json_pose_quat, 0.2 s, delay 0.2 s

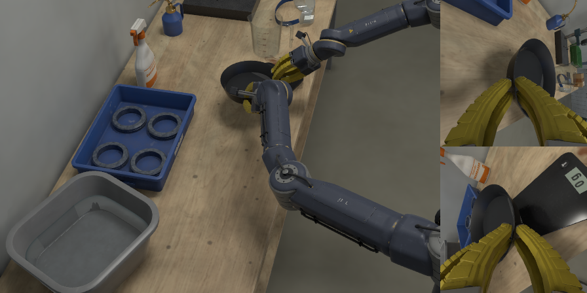R 772 -391 121, 70 25 -66, -46 -56 -69, 4. L 797 -252 122, 59 -45 -67, 27 -67 69, 3. Camera 15 1159 1554, 38 -59 -71, -86 -50 -5
{"right": {"position": [0.772, -0.391, 0.121], "rotation": [0.285, -0.832, 0.375, -0.294], "gripper": 0.004}, "left": {"position": [0.797, -0.252, 0.122], "rotation": [0.323, 0.881, 0.242, 0.248], "gripper": 0.003}}

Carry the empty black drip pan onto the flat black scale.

{"right": {"position": [0.751, -0.460, 0.070], "rotation": [0.290, -0.823, 0.388, -0.296], "gripper": 0.000}, "left": {"position": [0.775, -0.321, 0.070], "rotation": [0.332, 0.879, 0.243, 0.242], "gripper": 0.000}}
